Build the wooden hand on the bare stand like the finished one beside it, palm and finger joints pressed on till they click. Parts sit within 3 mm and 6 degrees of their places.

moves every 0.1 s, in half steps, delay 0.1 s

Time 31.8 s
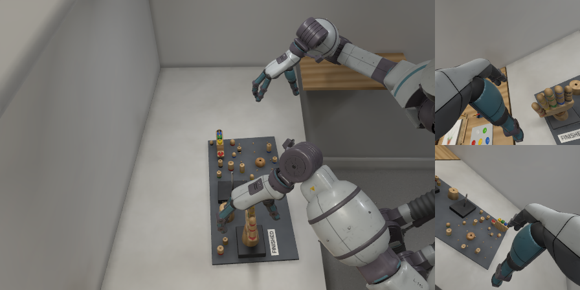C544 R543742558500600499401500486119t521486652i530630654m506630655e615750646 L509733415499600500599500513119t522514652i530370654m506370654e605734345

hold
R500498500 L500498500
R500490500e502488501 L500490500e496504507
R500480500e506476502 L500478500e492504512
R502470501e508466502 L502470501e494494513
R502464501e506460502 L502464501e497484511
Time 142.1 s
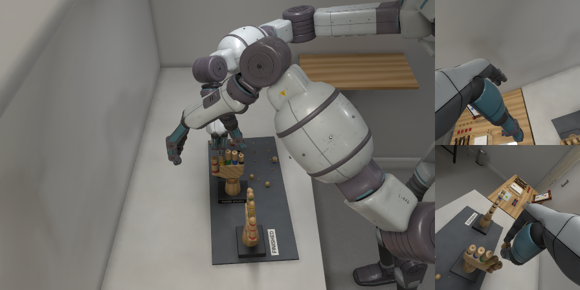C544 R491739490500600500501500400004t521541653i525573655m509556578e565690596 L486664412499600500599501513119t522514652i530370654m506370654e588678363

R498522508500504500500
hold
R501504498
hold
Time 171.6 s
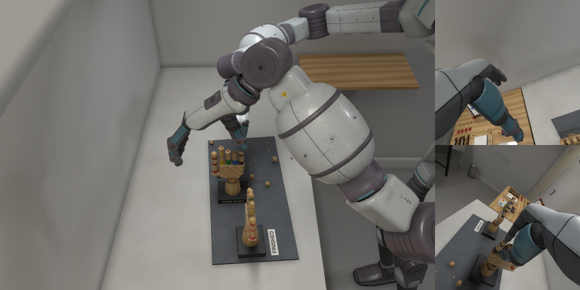C544 R508745500500598483498483402009t521537653i523579655m509554593e582700615 L487664412499600500599501513119t522514652i530370654m506370654e589678363

hold
hold
R499508504
R502490507i499500500
R514492517506500500500i500500499
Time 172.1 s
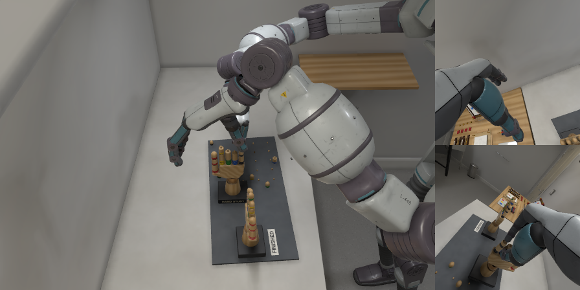C544 R508745500500599483498483401009t521537653i523579656m509554593e582700615 L487664412499600500599501513119t522514652i530370654m506370654e589678363

R531502530506500500500
R551532546506500500500
R561556556506502500500e552496551
R561574560509502498500
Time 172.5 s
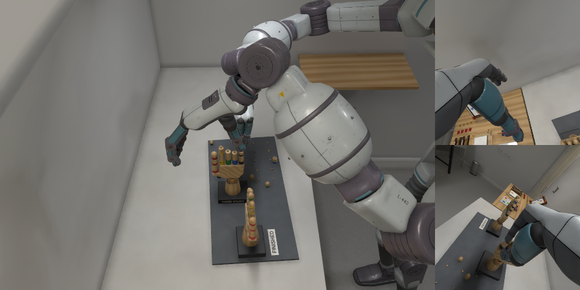C544 R513746506500599487498487401009t521537653i523578655m509554593e587699621 L486664412499600500599501513119t522514652i530370654m506370654e588677363

R556578556509500498500
R555584552507500498500
R555584552507500498500
R555582554506500500500
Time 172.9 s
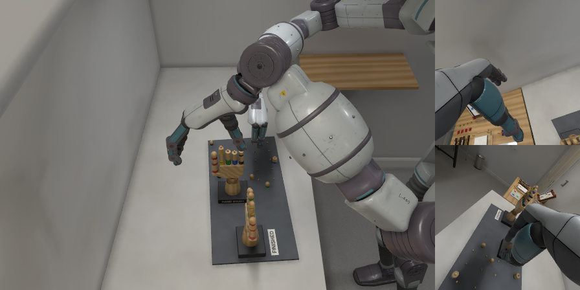C544 R525762518500600493497493400009t521537653i523579655m509554593e598699631 L486664412499600500599501513119t522514652i530370654m506370654e589677363

R555580554506502500500e547496533
R555580552509502498500e541494529
R551576546e537498524
R534564533504500499500
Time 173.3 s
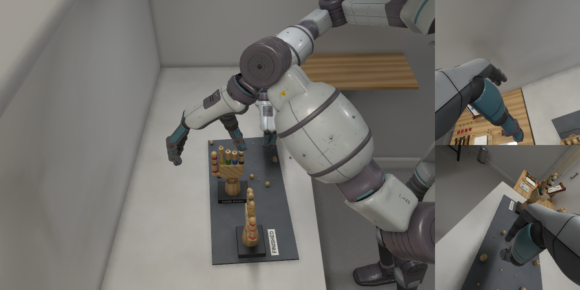C544 R537779530500600498496498400009t521537653i523579655m509554593e608699638 L486663412499600500599501513119t522514652i530370654m506370654e589677363

R519548520
R507526506
hold
hold
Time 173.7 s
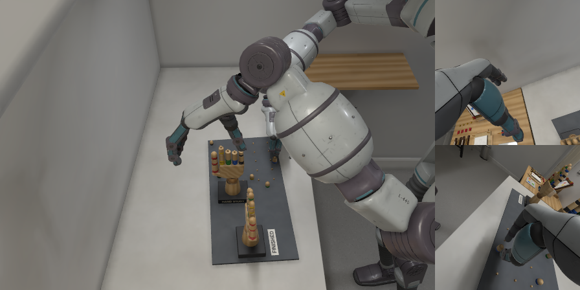C544 R542789535500600500496500400009t521537653i523579655m509554593e612700639 L486664412499600500599501513119t522514652i530370654m506370654e588677363

hold
R500512492t500496500i499505500
R500524485t500498500i500503500
R500530487t500498500
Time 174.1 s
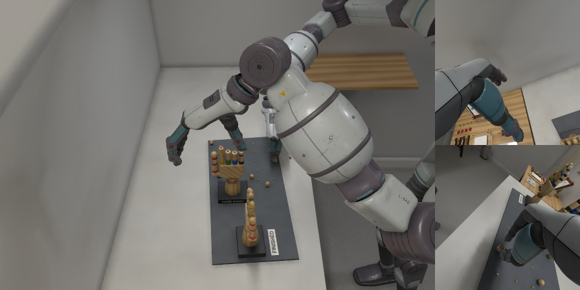C544 R542791533501600500496500400013t521535653i523582655m509554593e611702638 L486664412499600500599501513119t522514652i530370654m506370654e589678363

R499530496502500501500t500502500i500499500
R499530502
R502530501t501506499i501495499m500500498
R502522501t500502500i500498500m499500500
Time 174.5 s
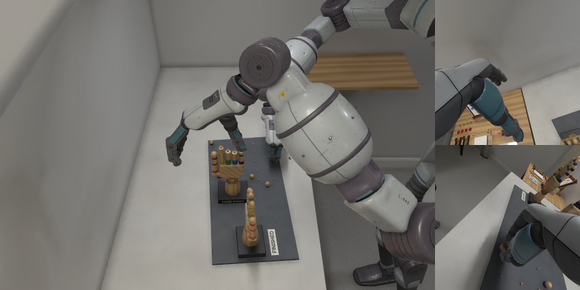C544 R542797533501600500496500400010t521537653i523580654m509554592e610705637 L486664412499600500599501513119t522514652i530370654m506370654e588678363

R502514501t500503500i500497500m500500501
Rt500502501i500498501
R500502500t500503500i500497500
Rt500504500i501496500
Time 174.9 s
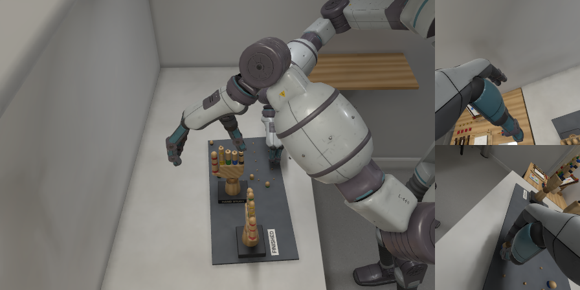C544 R542799533500600500496500400005t522540653i524577655m509554593e611705636 L486664412499600500599501513119t522514652i530370654m506370654e588678363

Rt500505500i501495500
Rt500504499i500496499m500500499
R500502500t501510497i501491497m500500496
Rt501515494i502485494
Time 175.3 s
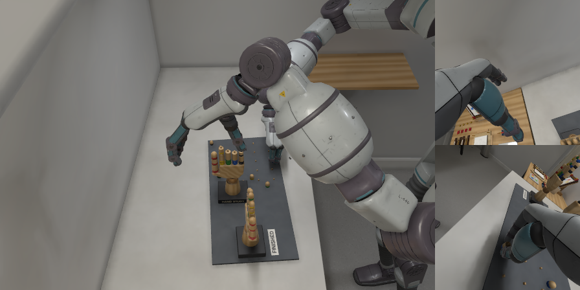C544 R542799533500600500496500400003t521542654i524575655m509554593e610705636 L486664412499600500599501513119t522514652i530370654m506370654e589678363

Rt502515495m500500496
R498484499i502486496m500500496
R496454499t502514496i502487496m500500496
R485424500t502513496i502488496m500500496
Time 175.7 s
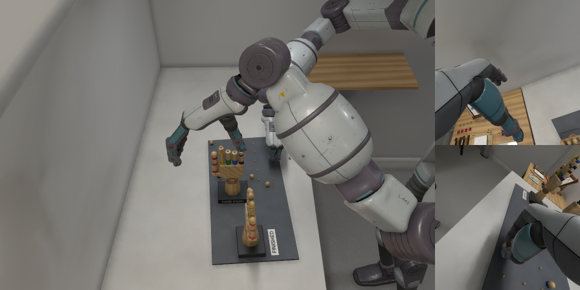C544 R542795533500600500496500400001t521543653i524574655m509555586e611704637 L486664412499600500599501513119t522514652i530370654m506370654e588678363

R470408497i502488496m500500496e484466506
R452404492t503512497m500500496e472470496
R440406484i502489497m500500496e463480485
R434410476e455488476
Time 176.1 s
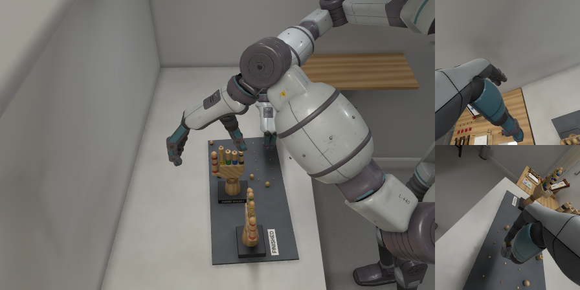C544 R535778532500600500496500400002t521542653i524574654m509555582e608699638 L486664412499600500599501513119t522514652i530370654m506370654e588678363

R432414469m500501498e447490468
R432416461e442492462
R435416453e440492455
R437424446e438492450
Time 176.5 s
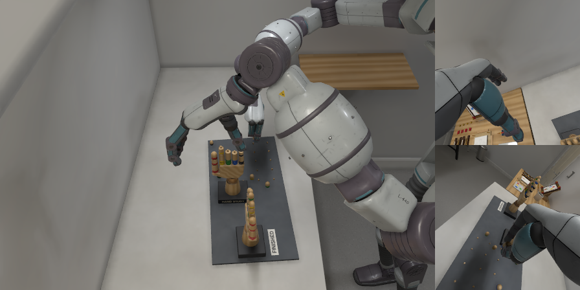C544 R520760525500600500496500400002t522543653i524575655m509556579e597696631 L486664412499600500599501513119t522514652i530370654m506370654e588678363

R439426440500500500500e435490445
R441432432e432490440
R446438423e434490434
R456448416e439490432
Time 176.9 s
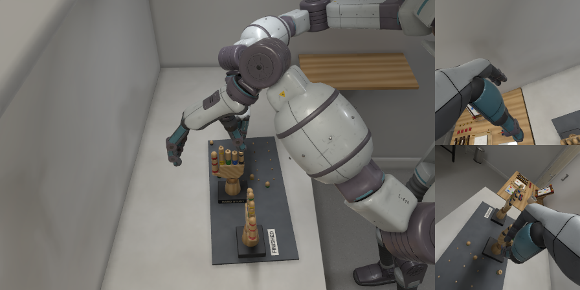C544 R506743509501600500496500400002t522543653i524575655m509556579e580694616 L486664412500600500599501513119t522514652i530370654m506370654e588678363

R467462415499498502500e447494434
R481490432e463502449
R492520462
R498524487
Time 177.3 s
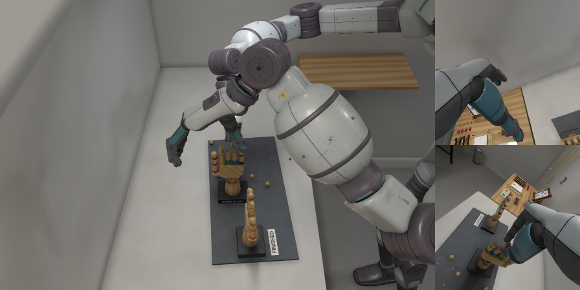C544 R502740495501600501497501400002t522543653i524575655m509556579e572694605 L486664412500600500599500513119t522514652i530370654m506370654e589678363

hold
hold
hold
hold
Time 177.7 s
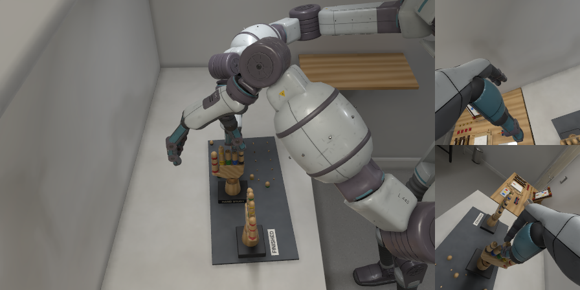C544 R502742495500600500497500400002t522543653i524575655m509556579e572695605 L486664412499600500599501513119t522514652i530370654m506370654e588678363

hold
R500502500
R502504501
R504506501
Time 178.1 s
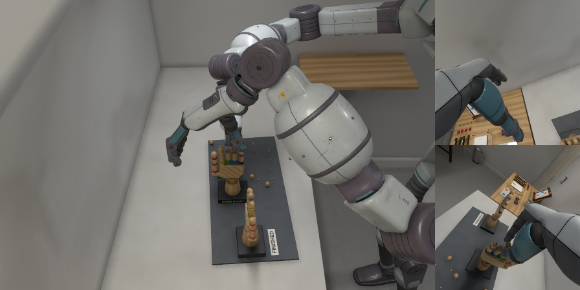C544 R502742495500600500497500400002t522543653i524575655m509556579e572695605 L486664412499600500599501513119t522514652i530370654m506370654e589678363

R504506501
R502506499
R501508498
R500508500
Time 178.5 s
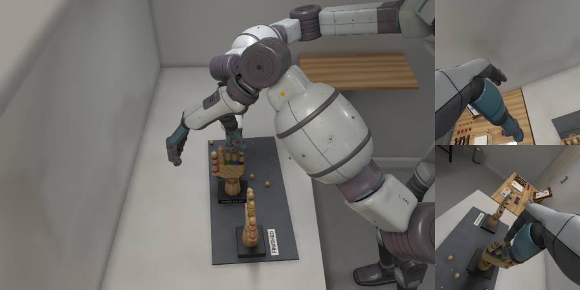C544 R502744495500600500497500400002t522543653i524575655m509556579e573696605 L486664412499600500599501513119t522514652i530370654m506370654e589678363

R499508502
R500506500
R500504500t503511497m500500499
hold
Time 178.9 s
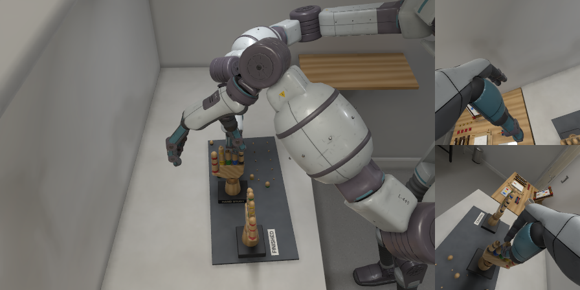C544 R502745495500600500497500400002t522543653i524575655m509556579e573696605 L486664412499600500599501513119t522514652i530370654m506370654e589678363

hold
hold
Rt501506498i500494498
Rt499500500i500500501
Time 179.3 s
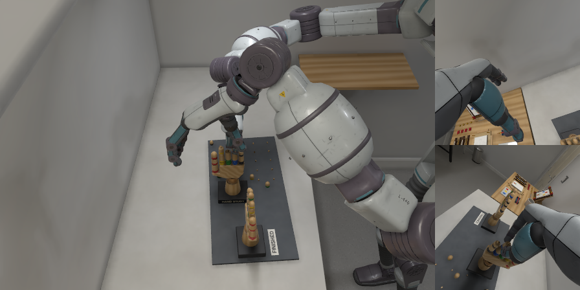C544 R502745495500600500497500400002t522543653i524575655m509556578e573697605 L486664412499600500599501513119t522514652i530370654m506370654e589678363

R500502500t500499500i500501500
hold
Rt500499500i500501499
hold
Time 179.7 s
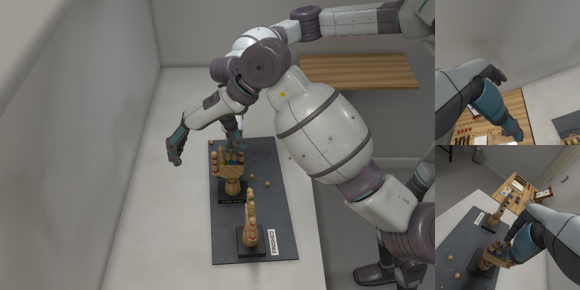C544 R502745495500600500497500400005t522541653i524577655m509556578e573697605 L486664412499600500599501513119t522514652i530370654m506370654e589678363

Rt501496500i500504500
hold
Rt500497500i500502500m500499503
Ri499500500m500499507
Rm500501508
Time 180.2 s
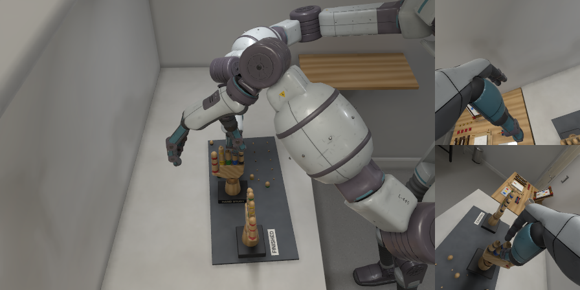C544 R502745495500600500497500400010t522537653i524580655m509555579e573697605 L486664412499600500599501513119t522514652i530370654m506370654e589678363

Rm500500508
Rm500500503
Rm499500503
R499488502m499500503
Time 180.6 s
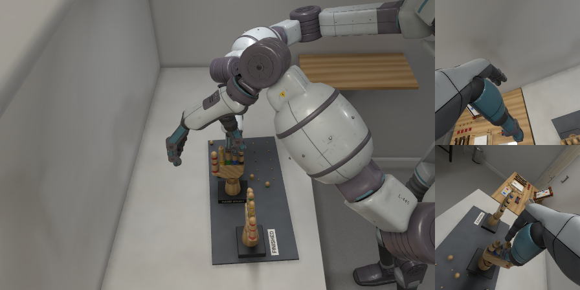C544 R502745495500600500497500400010t522537653i523580655m509555588e573697605 L486664412499600500599501513119t522514652i530370654m506370654e589678363

R501466504498500499500
R498456512492500500500m500500502
R498468522484500499500m500500502
R497490530481500501500
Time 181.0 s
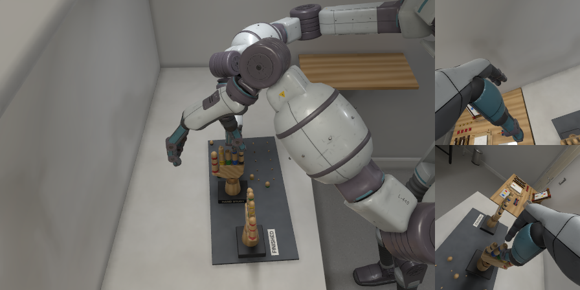C544 R502739496500600498497498400010t522537653i523580655m508555591e573695606 L486664412499600500599501513119t522514652i530370654m506370654e589677363

R498504527483500501500
R499510516487500500500
R498510506
R500512500e503500503
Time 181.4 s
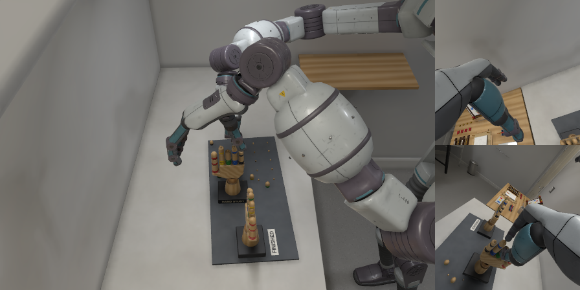C544 R502739501500599485497485401010t522537653i523580655m508555593e579699612 L486664412499600500599501513119t522514652i530370654m506370654e588678363

R501514498e501498502
R500518500
R499526502
R499528502
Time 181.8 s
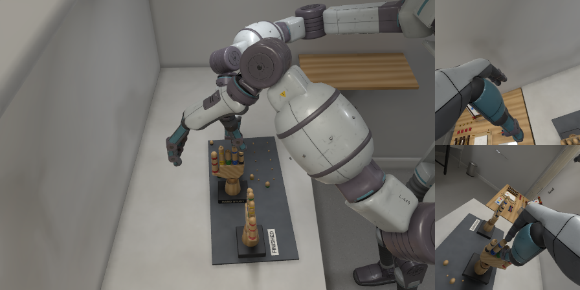C544 R502740500500599485497485401010t522537653i523579655m508555593e579699612 L486664412499600500599501513119t522514652i530370654m506370654e589678363

hold
hold
Ri500501501
hold
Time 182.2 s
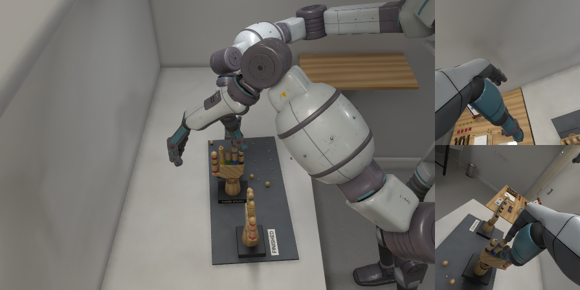C544 R502741500500599483497483401010t522537653i523579654m508555593e579699612 L487664412499600500599501513119t522514652i530370654m506370654e589678363

R499514502
R501494502504502499500
R505488518506506500500
R512494543506512500500
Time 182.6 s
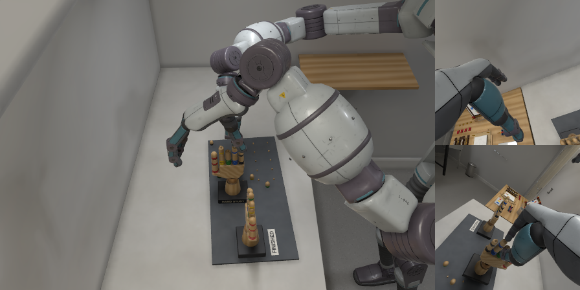C544 R502740501500599484496484401010t522537653i523581655m508555593e579699612 L486665412500600500599500513119t522514652i530370654m506370654e588678363

R512522564506520500500
R502560570509524498500e541498544
R484588560509528498500e530508526
R466598544507528498500e517518507
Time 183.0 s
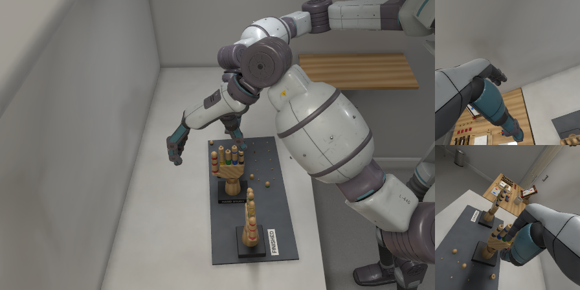C544 R503747513499600490481490402010t522537653i523581655m508555593e586697621 L487663412499600500599501513119t522514652i530370654m506370654e588678363

R457604527507528498500e503526490
R452606513509528498500e492530477
R453606503509528498500e484534468
R457606498507528498500e484536462
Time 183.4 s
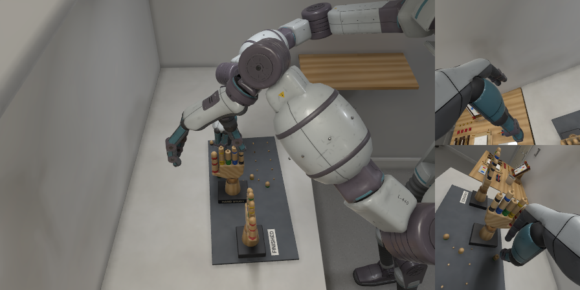C544 R494769519499600496461496408010t522537653i523581655m508555593e587702620 L486664412499600500599501513119t522514652i530370654m506370654e588678363

R468600495507526498500e487536465
R481580494504518499500e493528473
R493556496504510501500
R498528499
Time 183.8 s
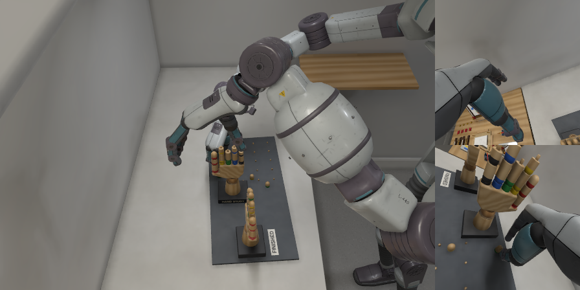C544 R488788518502600500447501415010t522537653i523581655m508555593e584709612 L486664412499600500599501513119t522514652i530370654m506370654e588678363

hold
hold
hold
hold
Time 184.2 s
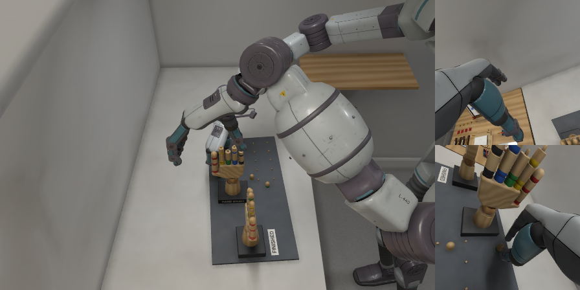C544 R488789518500600500447501415010t522537653i523581655m508555593e585710611 L486664412499600500599501513119t522514652i530370654m506370654e589677363

hold
R501502498
hold
hold
